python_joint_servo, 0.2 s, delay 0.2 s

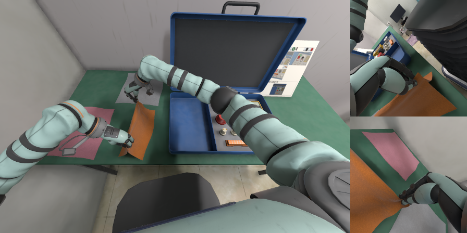R joints 75 18 -51 69 96 -76 -3, 549 86 879, 0 0 -100, 20 98 0, 0, tips 10 36 105, 22 39 104, 3 47 106. L joints 35 52 -29 131 116 -97 -6, 329 127 880, 0 0 -100, 20 98 0, 0, tips 16 -36 102, 19 -49 105, 4 -43 106. Torso joints 216. Base. Head -12 49. Camera 150 -14 1324, 52 -13 -85, -20 -98 3
right.servo_j([1.304, 0.311, -0.888, 1.197, 1.674, -1.321, -0.048])
right.gripper.move(0.000)
right.move_thumb(0.010, 0.036, 0.105)
right.move_index(0.022, 0.039, 0.104)
right.move_middle(0.003, 0.047, 0.106)
left.servo_j([0.619, 0.908, -0.511, 2.280, 2.022, -1.695, -0.109])
left.gripper.move(0.000)
left.move_thumb(0.016, -0.036, 0.102)
left.move_index(0.019, -0.049, 0.105)
left.move_middle(0.004, -0.043, 0.106)
torso.move(0.216)
base.move(0.000, 0.000, 0.000)
head.move(-0.202, 0.851)

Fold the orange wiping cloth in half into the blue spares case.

right.servo_j([1.354, 0.333, -0.874, 1.223, 1.724, -1.374, 0.004])
right.gripper.move(0.001)
right.move_thumb(0.015, 0.058, 0.098)
right.move_index(0.016, 0.029, 0.101)
right.move_middle(0.004, 0.040, 0.102)
left.servo_j([0.693, 0.967, -0.489, 2.311, 2.117, -1.690, -0.055])
left.move_thumb(0.016, -0.057, 0.092)
left.move_index(0.017, -0.033, 0.098)
left.move_middle(0.004, -0.031, 0.100)
